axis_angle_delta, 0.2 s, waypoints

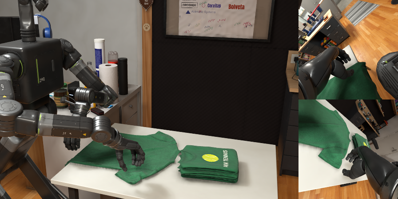R 557 -211 886, 15 3 -99, 41 91 9, 34, tips 15 23 125, 21 71 126, 4 71 126, -12 72 122, -28 73 109. L 253 -115 878, 0 2 -100, 0 100 2, 31, tips 15 -24 124, 21 -69 125, 4 -69 125, -12 -70 122, -28 -72 109. Base. Camera 985 -1254 1531, -30 90 -32, 95 32 0

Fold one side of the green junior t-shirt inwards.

right position: -0.2 0.2 -1.5; rotation: 0.04 0.42 -0.91 0.6; gripper: 3.2; thumb: 0.0 0.0 0.0; index: 0.0 -0.1 0.0; middle: 0.0 0.0 0.0; ring: 0.0 -0.1 0.0; little: 0.0 -0.1 0.0
left position: -0.3 -0.2 -1.4; rotation: 0.97 0.12 -0.20 0.5; gripper: 3.1; thumb: 0.0 0.0 0.0; index: 0.0 0.0 0.0; middle: 0.0 0.0 0.0; ring: 0.0 0.0 0.0; little: 0.0 0.0 0.0
base: 0.0 0.0 0.0
